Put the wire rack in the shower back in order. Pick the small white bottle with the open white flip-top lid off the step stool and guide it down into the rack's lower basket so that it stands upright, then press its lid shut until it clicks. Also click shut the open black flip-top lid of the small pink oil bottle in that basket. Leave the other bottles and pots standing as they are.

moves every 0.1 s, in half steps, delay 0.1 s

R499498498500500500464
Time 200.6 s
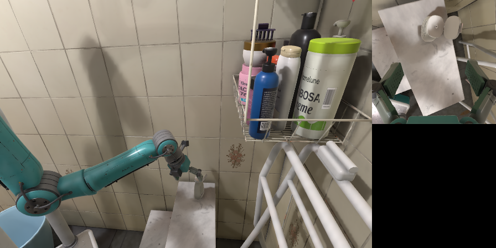C529 R495649400532593518590476462096

R498498501494486496500
R500496504486464491500
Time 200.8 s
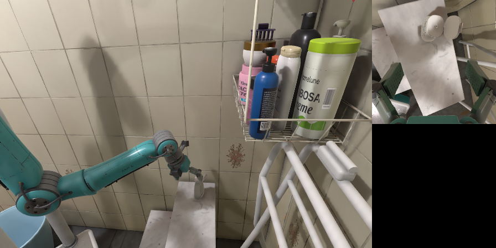C529 R495649400532593518590476464096

R501496508473442485500
R502496510462422480500
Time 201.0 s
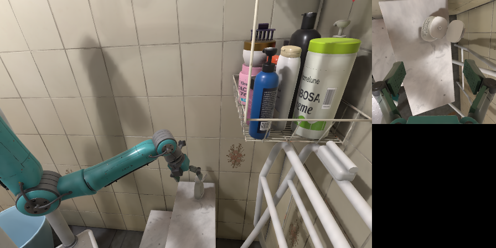C529 R495649401534593516594467490074

R500496511458410480500
R500496511456406481500
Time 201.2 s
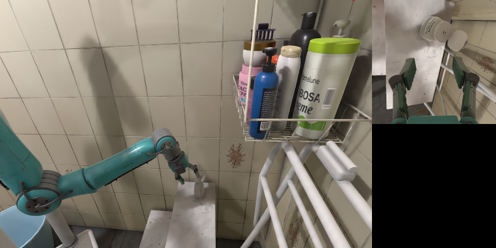C529 R495649402536592513591462517060

R502496510454408481500
R502496510452408482500
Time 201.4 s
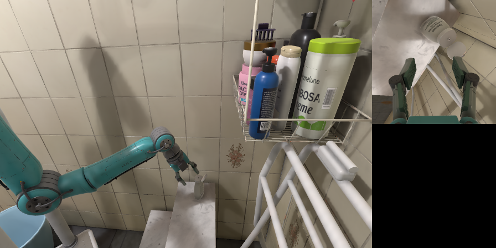C529 R496649404538592511575462554060

R500496511451408485500
R500496511450408487500
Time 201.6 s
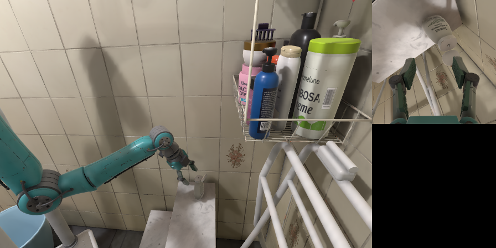C529 R496649405541591508548471582060

R502496510448408488500
R502496510446410489500
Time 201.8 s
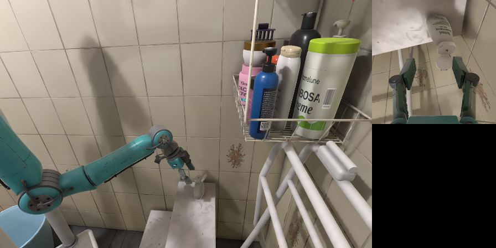C529 R496648406543590505515487598060

R500496511445410491500
R500496511446412493500
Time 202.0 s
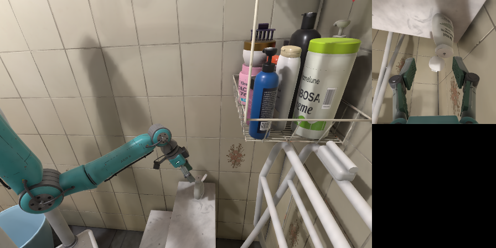C529 R496648407546589502481508598060

R502496510444412494500
R502496510442412494500
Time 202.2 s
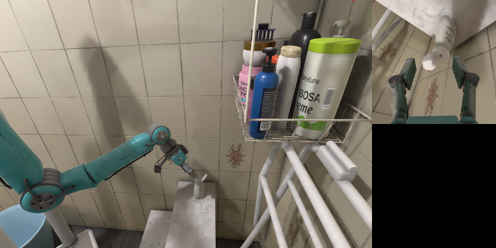C529 R496648409548588499451528582060

R500496511441412497500
R500496511440414500500
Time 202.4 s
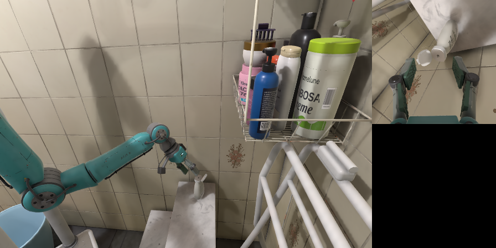C529 R497648410551586495424547544060

R502496510441414502500
R500496511439414502500
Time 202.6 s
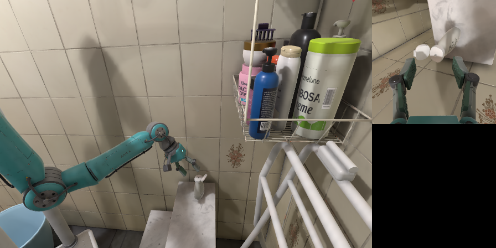C529 R497648411552585492416552516060

R500496511437416503500
R500496511436418506500
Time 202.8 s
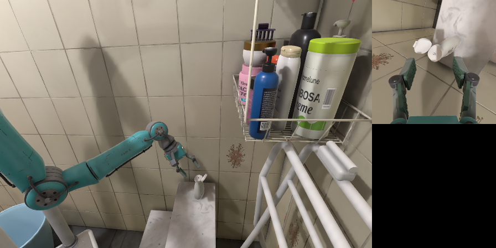C529 R497647413554583489419548466060

R502496510435418508500
R502496510435418508500
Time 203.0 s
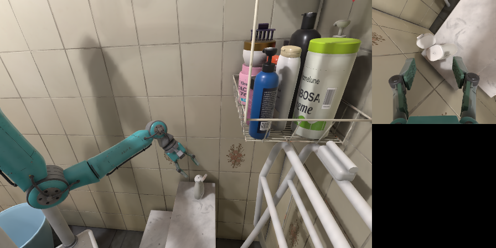C529 R497647414556582486429538440060

R500496511443428507500
R498496507453444507500
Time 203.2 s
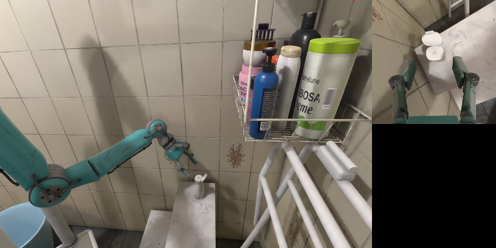C529 R497647415558580484451518415060

R499496503470466505500
R500498500488486502500
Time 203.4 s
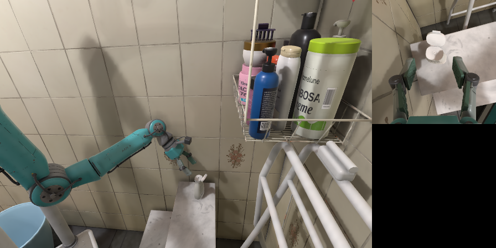C529 R497647416559579482469501405060

hold
hold
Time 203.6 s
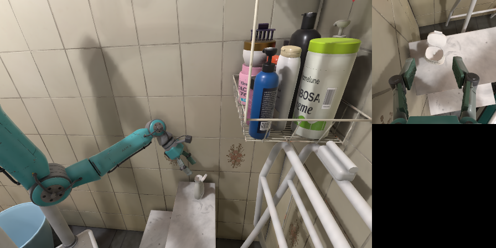C529 R498647416559579482471500404060

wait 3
R497496499
hold
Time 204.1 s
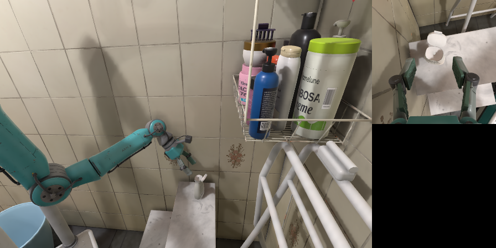C529 R498647416559579482470500405060

R497496499
hold
hold
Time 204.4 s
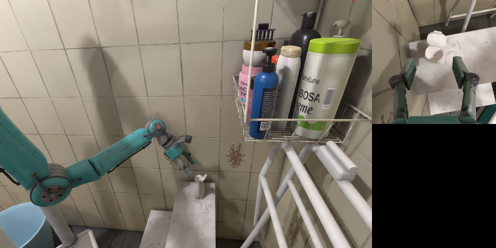C529 R497647416559579482470500405060

R506510498
R513522495
